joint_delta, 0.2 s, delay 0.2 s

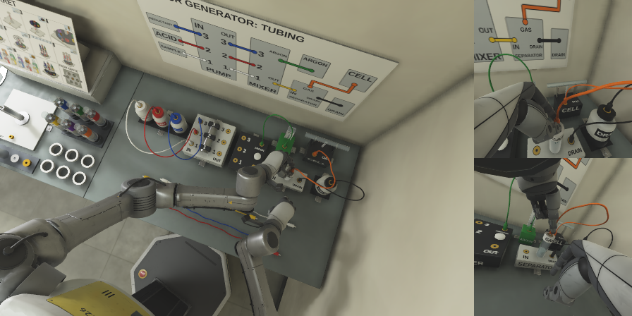R joints 11 28 -48 101 -16 -61 78, 576 -165 89, 20 12 -97, 96 -21 17, 14, tips 15 29 135, 16 72 135, 7 47 80, -11 43 71. L joints 37 2 -54 69 -7 -51 102, 697 -130 150, 19 -55 -81, -95 -31 -1, 0, tips 17 -39 134, 18 -60 136, 7 -48 68, -12 -47 60. Torso joints 922. Base. Camera 409 -96 1231, 19 14 -97, 58 -81 0

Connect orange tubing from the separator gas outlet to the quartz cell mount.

R501500500500502499499501t500500500i499500500m500500500r500500500 L502499491480498513512500t496466484i505535481m500500500r500500500 T499 B500500500
